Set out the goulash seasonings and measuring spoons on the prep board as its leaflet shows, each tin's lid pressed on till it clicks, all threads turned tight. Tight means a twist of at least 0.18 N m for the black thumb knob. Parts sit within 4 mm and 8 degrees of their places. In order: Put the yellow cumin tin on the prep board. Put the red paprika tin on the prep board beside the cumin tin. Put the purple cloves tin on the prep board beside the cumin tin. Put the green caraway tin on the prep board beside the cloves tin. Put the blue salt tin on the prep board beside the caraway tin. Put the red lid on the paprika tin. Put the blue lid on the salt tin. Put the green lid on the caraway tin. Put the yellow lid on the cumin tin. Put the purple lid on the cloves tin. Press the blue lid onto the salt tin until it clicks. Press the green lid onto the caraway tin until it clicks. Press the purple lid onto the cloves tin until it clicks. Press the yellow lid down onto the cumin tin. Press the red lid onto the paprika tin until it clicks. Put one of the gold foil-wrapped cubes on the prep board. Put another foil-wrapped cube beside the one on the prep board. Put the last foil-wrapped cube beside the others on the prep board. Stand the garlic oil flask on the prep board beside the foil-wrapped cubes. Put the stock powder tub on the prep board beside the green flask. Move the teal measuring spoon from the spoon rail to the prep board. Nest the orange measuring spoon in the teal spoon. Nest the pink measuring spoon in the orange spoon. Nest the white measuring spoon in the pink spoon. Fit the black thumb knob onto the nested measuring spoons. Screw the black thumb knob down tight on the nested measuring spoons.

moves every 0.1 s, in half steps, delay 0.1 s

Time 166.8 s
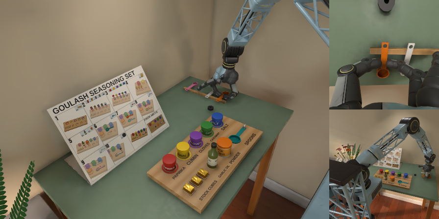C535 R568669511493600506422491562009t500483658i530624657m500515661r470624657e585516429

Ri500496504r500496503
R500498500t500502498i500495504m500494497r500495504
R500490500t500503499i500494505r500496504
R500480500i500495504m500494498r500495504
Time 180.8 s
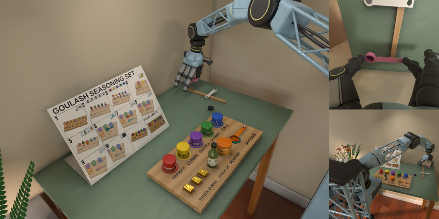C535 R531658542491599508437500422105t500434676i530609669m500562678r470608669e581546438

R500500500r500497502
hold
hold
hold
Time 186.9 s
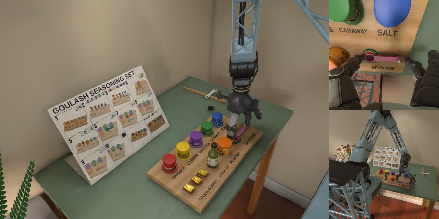C535 R570661433509599492565500576121t500426676i530621660m500570678r470619661e548489388

R501496502r500505496
R499480510500494500500i500502498
R496466525500486500500t500503500m500497500
R492472555503470501500t500506500m500494500
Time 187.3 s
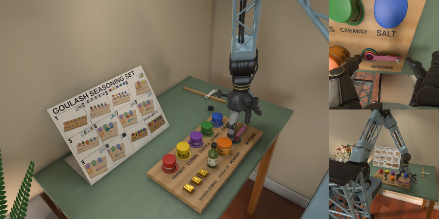C535 R570657436509599492562500579120t500427676i530625657m500570678r470622659e548487387

R490488584504454503500t500510500m500491500
R488500605504444503500t500511500m500489500
R487502613505440504500m500489500
R486502613505440504500t500506500m500488500
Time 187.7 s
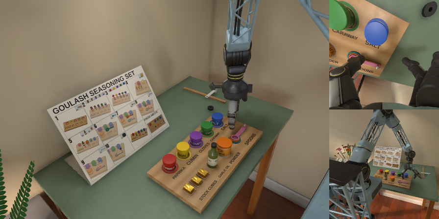C535 R567655457509600499526499597098t500437676i530625657m500558678r470622659e553490394

R485502616506440506500t500506500m500488500
R480502619506438506500t500507500m500488496
R480504619506438506500t500508500m500489490
R477504618504440507500t500509500m500489486e545540560
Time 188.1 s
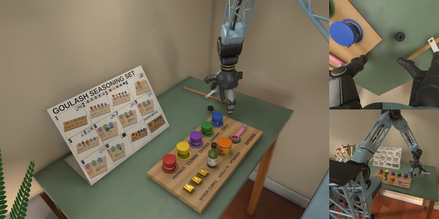C535 R563656483505600504480497598076t500444676i530625657m500543674r470622659e562497407

R477506618504440507500t500509499m500490487e549548562
R478506616505442509500t500510493m500490491e553550562
R480506607503446510500t500511488m500490496
R484506594502452508500t500511484m500490498
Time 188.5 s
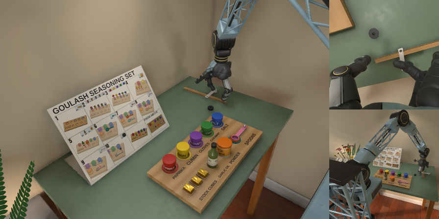C535 R558657507498600506440494580051t500456670i530625657m500530660r470622659e572508420

R485510579503460505500t500510488m500490500
R488520557503470505500t500509493m500495500
R493528536502482503500t500507497m500496500
R496522518502492503500t500506500
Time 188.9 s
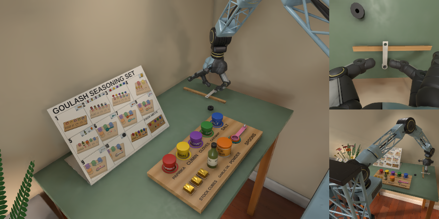C535 R556661520494600505423492564031t500468657i530625657m500522660r470622659e577519428

Rt500505500
Rt500505501
Rt500506500
R499500498500500500500
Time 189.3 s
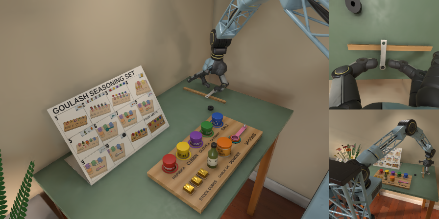C535 R555662521493600506423491563024t500474658i530625657m500521660r470622659e578520429

Rt500501500m500498500
R500506500t500503498i500496504m500492497r500500499
R499516503t500502500i500500501m500500501r500503497
R498526501t500503499i500499501m500497499r500502498
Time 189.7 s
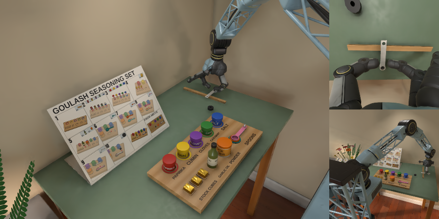C535 R555664521493600506423491563016t500477657i530623658m500516659r470620661e578522429

R500528500t500501501i500501499m500504502r500503497
R500524500m500503501r500503497
R500518500t500501501i500502498m500499501r500505496
R500510500t500504500m500495500
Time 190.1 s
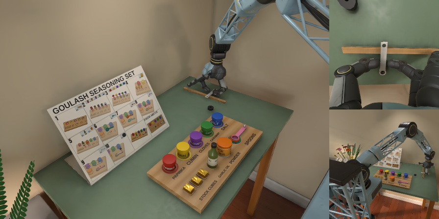C535 R555669521493600505423491563018t500478658i530622659m500519660r470619662e578525431

Rt500506500
Rm500495500
Rt500504500
Rt500499500m500499500
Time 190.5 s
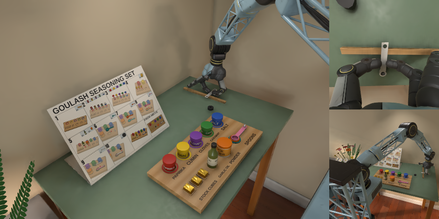C535 R555669521493600506423491563009t500482658i530622660m500514661r470623659e578525431

R499502498t500501498i500501499m500495497r500500499
Ri500500499r500499501
R500500500t500503498i500499500m500494497r500498501
R500494500t500503499
R500484500i500502498r500499500
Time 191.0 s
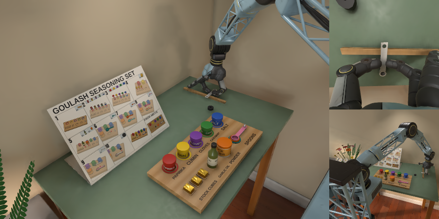C535 R555669521493600506423491563008t500482657i530617664m500513660r470620661e578525431

R500474500i500503497m500494497r500496503
R500468500t500504499i500503497m500493497r500495504
R500468500
R500470500t500505498i500503497m500493496r500495504
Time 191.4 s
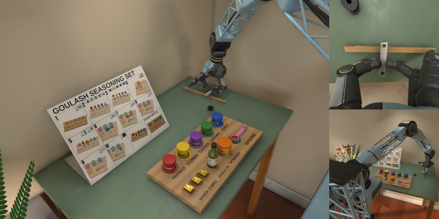C535 R555664521493600506423491563007t500482658i530614666m500513660r470616664e578521429

R500480500i500503497r500495503
Ri500503497r500495503
Ri500504497m500492496r500496503
Ri500504497r500497502
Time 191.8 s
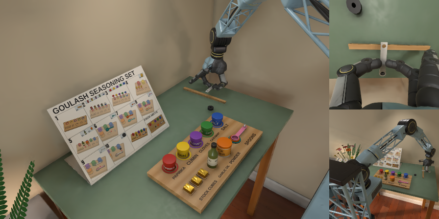C535 R555661521493600506423491563007t500483658i530611668m500513660r470610668e578519428

R501498497500502500500i500504497r500497502
R504486482499518498500i500502498r500497502
R506476465499536498500r500497502
R507476450499548498500i500502499r500497502
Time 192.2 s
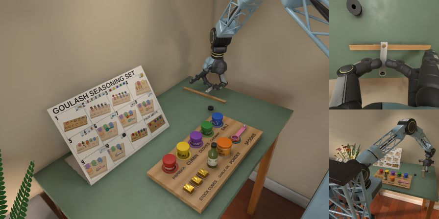C535 R556659519494600506429492570007t500483658i530611668m500513660r470607670e576515425

R510486444499556498500r500497502
R511494446499558498500i500503498r500497501
R510496444497558499500
R509494442497560499500t500504498r500498501
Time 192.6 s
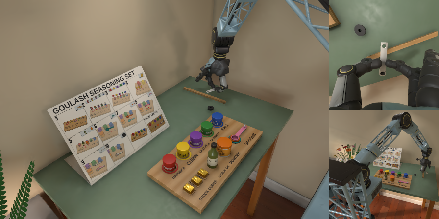C535 R558656507497600507463492593007t500483658i530613667m500513660r470603672e568506418

R509494442497560499500
R509494442497558499500r500499501
R512494443497558499500e455482461
R512492443497558499500e455484461
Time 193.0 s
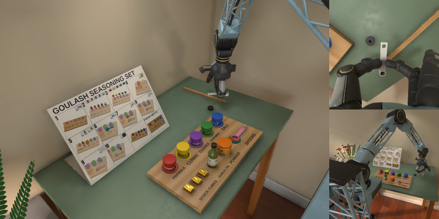C535 R560655495500600507508493599007t500483658i530612667m500513660r470602673e560501409

R509494442497558499500e461484462
R510492444497560499500
R512494443497560499500
R511494441497558499500
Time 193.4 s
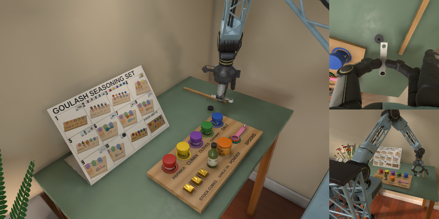C535 R563653482502600505551494586007t500483658i530612667m500513660r470602673e553497401

R511494441497558499500
R510494444498558501500i500499501r500499500
R510496444498558501500
R512498443497558499500
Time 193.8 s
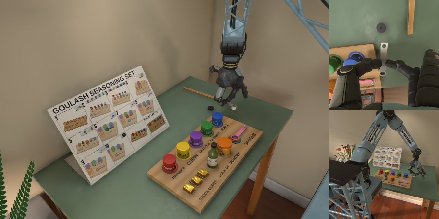C535 R565652470503600503583496555007t500483658i530612668m500513660r470601673e547494394

R511500441497558499500
R509500442498558501500
R511498441500558500500
R512498443500558500500
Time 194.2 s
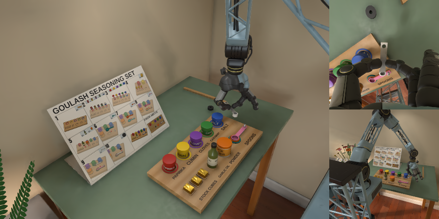C535 R567652457503600500599497513007t500483658i530611668m500513660r470601673e543491387

R509500442498558501500
R509500442498560501500
R509502442500560500500e473498469
R511506441499558498500
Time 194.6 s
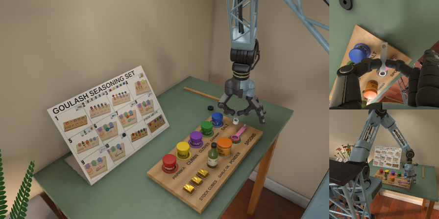C535 R569652445502600499595498468007t500483658i530611668m500513660r470601673e539490381

R508512445499554498500
R506524458500542500500
R505532472500526500500
R504524486497512499500
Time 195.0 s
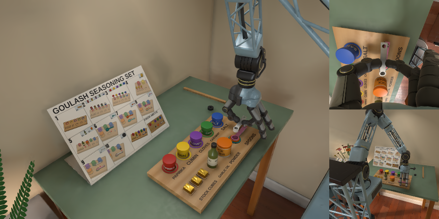C535 R571656434502600499577498437007t500483658i530611668m500513660r470601673e536491379

hold
R500498500
hold
hold
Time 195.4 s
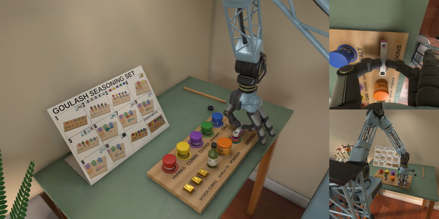C535 R571657433502600497575497434007t500483658i530611668m500513660r470601673e535492379

hold
R498504501498500497500
R498510501496500493500
R498514501
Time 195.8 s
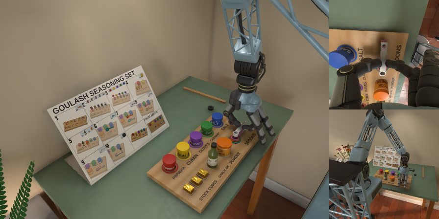C535 R571658433505600496575494434007t500483658i530611668m500513660r470601673e532495379

R500516500
R503514501
R500514500
R497512499
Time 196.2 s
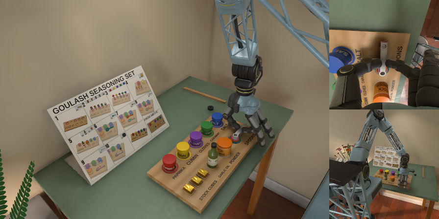C535 R571662433505600496575493434007t500483658i530611668m500513660r470601673e531497381

R500510500
hold
R500502500
hold
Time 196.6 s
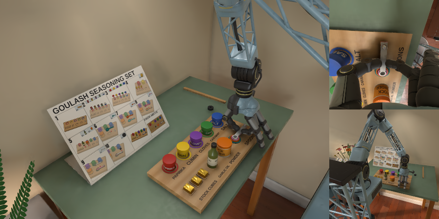C535 R571663433505600496575493435007t500483658i530611668m500513660r470601673e531498382

hold
Rt500503498m500494496
R500502500t500501500m500498499
Rt500499500m500501500
hold
Rt500498500m500501500
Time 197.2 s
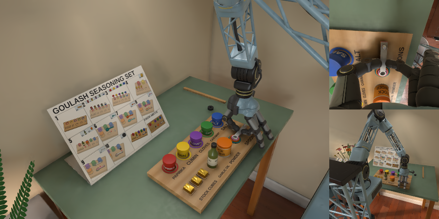C535 R571663433505600496575493434008t500482658i530611668m500513660r470601673e531498382

Rt500498500m500502500
Rt500496500m500504500
Rt500493500i500504497m500507500r500508496
Ri500508493m500505500r500516491
Rt500497500i500508494r500518488
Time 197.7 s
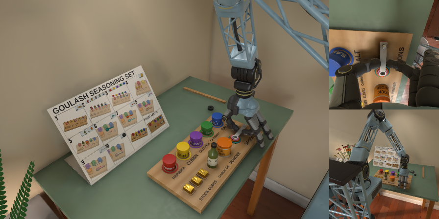C535 R571663433505600496575493434017t500478658i530613667m500518660r470605671e531498382

R500498500t500501500i500509492r500514490
R500482500i500507494r500505495
R500462500r500505496
R502448499i500505496r500505496
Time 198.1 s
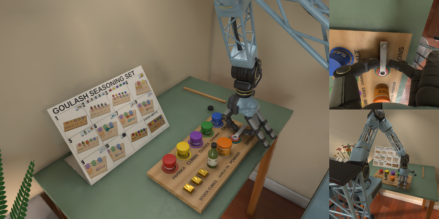C535 R571661433505600496575493434020t500477658i530620661m500520661r470618663e532495379

R500442500r500508493
R500442500i500504496r500505496
R499448498
R502468499i500501499
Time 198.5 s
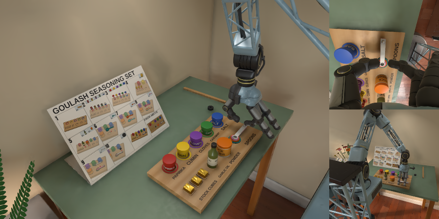C535 R571648433505600496575494434019t500477658i530624658m500520661r470624658e534488371

hold
hold
hold
hold
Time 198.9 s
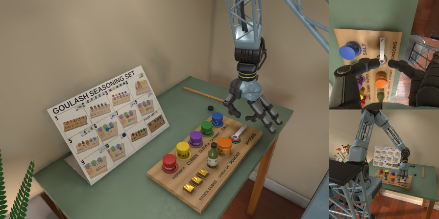C535 R571646433505600496575493434019t500477658i530625657m500520661r470624657e534487370

Rt500494507i500496504m500507506r500496503
Rt500476518i500486511m500527517r500486511
Rt500451521i500476516m500552519r500476516
Rt500440512i500476516m500560511r500472517
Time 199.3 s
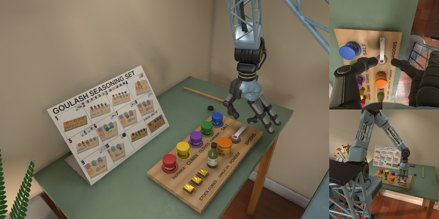C535 R571646433505600496575493434065t500457674i530612667m500546677r470612667e534487370

Rt500454503i500478511m500543501r500478511
Rt500474497m500521497r500488506
Rt500487496i500492503m500508498
hold
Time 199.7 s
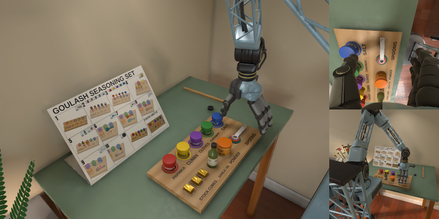C535 R571646433505600496575493434152t500411677i530591678m500588679r470591678e534487370

R498498501500498500500t500497498i500498500m500500499r500498500
R495490512500490500500t500502499i500494500m500494500r500494500
R490482524500480500500t500507500i500491500m500491500r500492500
R487486537501466502500t500510500i500490500m500490500r500490500e506500506
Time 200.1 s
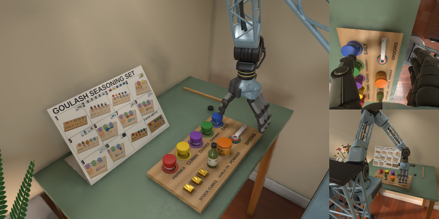C535 R570644436506600496580493440149t500412676i530584678m500584678r470585678e534486370

R482496549501456502500t500511500i500490500m500490500r500490500e508506518
R477504554501454502500t500509500i500490500m500490500r500490500
R478504556501454502500t500507500i500490500m500490500r500490500
R480504555502452503500t500506500i500489500m500489500r500490500
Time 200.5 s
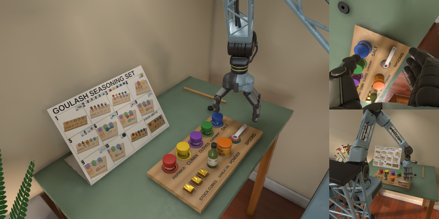C535 R565644447506600498595494471125t500423676i530572678m500571678r470573679e536488375

R477504554500452504500t500506500i500489500m500489500r500489500
R477504554500452504500t500507500i500489500m500489500r500489500
R477506554502454503500t500508500i500489500m500489500r500489500
R479508553501454502500t500509500i500488500m500489500r500489500
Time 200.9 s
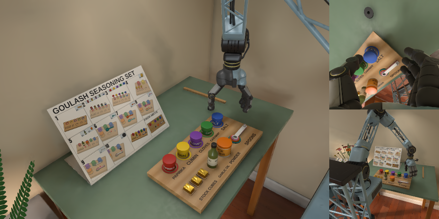C535 R561645459503600500600497507104t500431677i530559678m500558678r470559678e540490383

R481510552499452503500t500509500i500488500m500489500r500489500
R480514550499452503500t500510500i500488500m500489500r500489500
R482516549502454503500t500510499i500489500m500488500r500489500
R479518548502454503500t500510500i500488500m500488500r500488500
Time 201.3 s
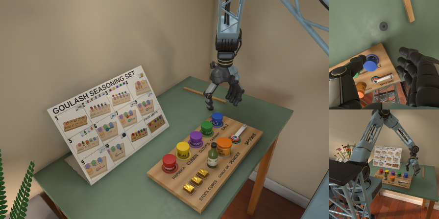C535 R556648470502600500591498542081t500441676i530545678m500545678r470546678e544494391

R481520547499452503500t500510500i500488500m500488500r500488500
R481520547499452503500t500510500i500490500m500494500r500488500
R481518547501454502500t500511500i500495500m500494500r500494500
R481520545501456502500t500512500i500497500m500496500r500495500e510530534
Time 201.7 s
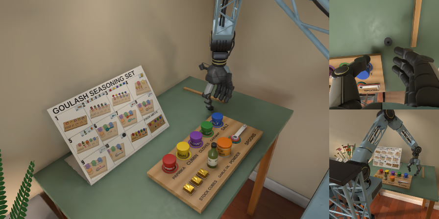C535 R552652480501600500570499571060t500452676i530533678m500535679r470533679e548499400

R484524541501460502500t500512500
R489528529501472502500t500508500
R494528517501484502500t500505499i500496499m500496499r500497499
R497520506500492500500i500499500m500499500r500500499
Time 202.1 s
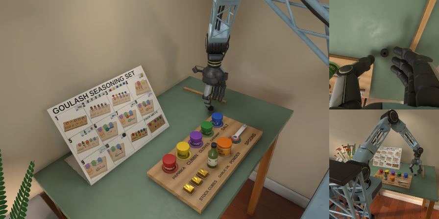C535 R549658487500600500552500585045t500462676i530531678m500531678r470531678e549506406

R498508501500498500500t500504500
Rt500506499i500498500m500498500r500498500
R502498499t500501500i500501500m500501500r500501500
Rt500501500m500500499r500500501
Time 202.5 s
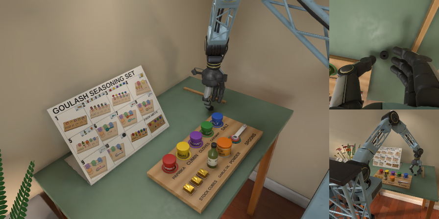C535 R549659487500600500551500586040t500467676i530529678m500530678r470530678e549507406

Rm500501500r500501500
R500502500m500501500
R502510499
R502522499
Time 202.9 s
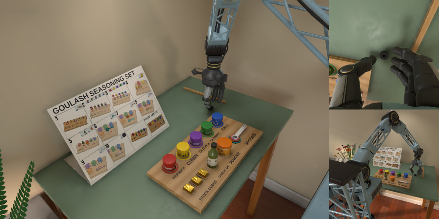C535 R549660487500600500551500586041t500466676i530531678m500531678r470531678e549507407

R500528500
R500528500
R500522500
R500514500t500503500i500497500m500497500r500497500
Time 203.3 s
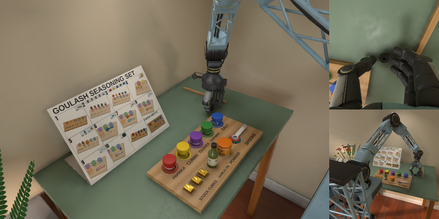C535 R549666487500600500552500586041t500466676i530531678m500531678r470531678e549511409

R500506500t500506500i500495500m500495500r500496500
R500504500t500505500r500496500
Rt500505500i500495500m500495500r500496500
Rt500505500i500495500m500495500r500496500
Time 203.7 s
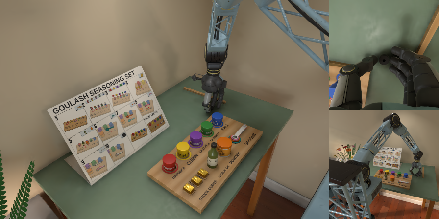C535 R549667487500600500551500586031t500472676i530526678m500526678r470526678e549511410

Rr500496500
Ri500499500m500499500r500499500
Rt500510497i500495499m500495499r500495499
Rt500517493i500492497m500491497r500492497
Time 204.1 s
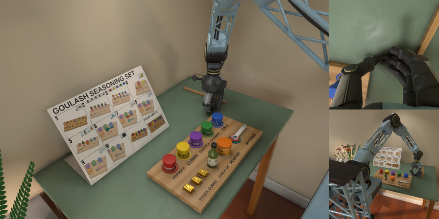C535 R549667487500600500551500586025t500475676i530522678m500524678r470523678e549511410

R502488499500496500500m500490497
R505468497500488500500t500512496i500494499m500488497r500495499
R509458492501474502500t500507498i500498500m500487496r500499500
R512464489500456500500t500504500i500500501m500488497r500500501
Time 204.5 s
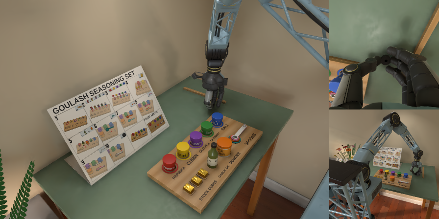C535 R550662486500600500543500590022t500481673i530515676m500527679r470516675e551506408

R515476487500444500500t500502500i500502501m500489497r500502501
R517484486500440500500t500501500i500503501m500491497r500503501
R519486485498438501500t500500501i500504501m500492498r500503501
R518486483497438499500t500499500m500493498r500503501
